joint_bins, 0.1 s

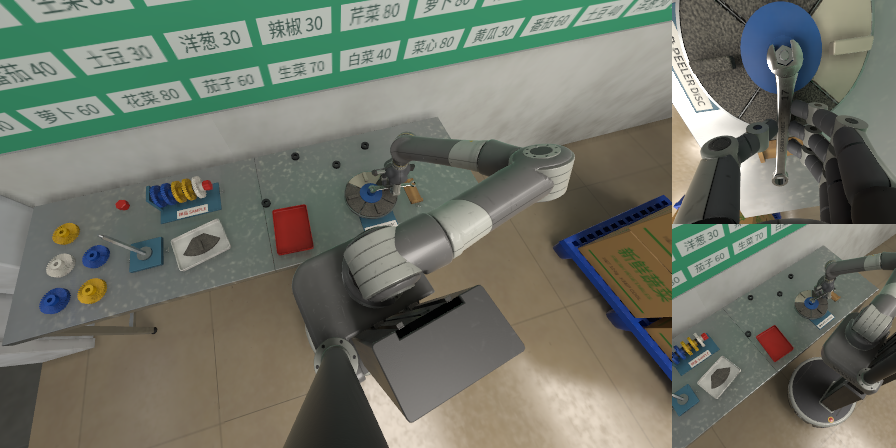R joints 92 83 56 110 95 -64 -121, 416 -354 99, 6 -9 -99, 94 -34 8, 11, tips 0 -19 175, 30 16 178, 0 15 178, -30 15 177. Torso joints 963. Base. Camera -7 130 1028, 36 -17 -92, -44 -90 0

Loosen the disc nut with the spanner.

127 128 129 126 130 128 116 0 128 128 128 128 128 128 128 128 128 128 128 128 128 128 128 128
